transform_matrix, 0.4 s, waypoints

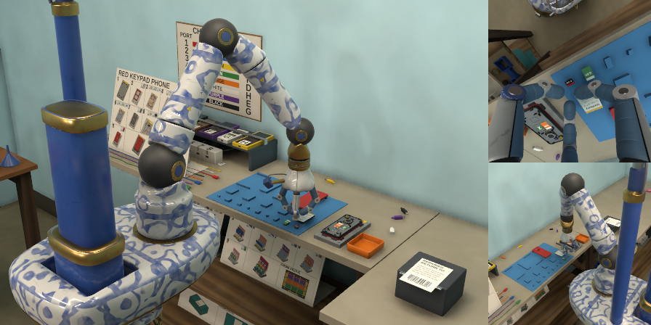R 424 -143 42, 1 0 -100, 86 51 1, 16, tips 0 -17 133, 14 8 133, -14 8 133. Base. Camera -786 -1014 838, 69 61 -39, 66 -75 0
matrix: -0.512 0.859 0.006 0.424 0.859 0.512 0.002 -0.143 -0.001 0.006 -1.000 0.042; gripper: 0.016; thumb: 0.000 -0.017 0.133; index: 0.014 0.008 0.133; middle: -0.014 0.008 0.133
base: 0.000 0.000 0.000

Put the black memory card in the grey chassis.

matrix: -0.505 0.863 0.004 0.424 0.863 0.505 0.002 -0.142 -0.001 0.005 -1.000 0.006; gripper: 0.017
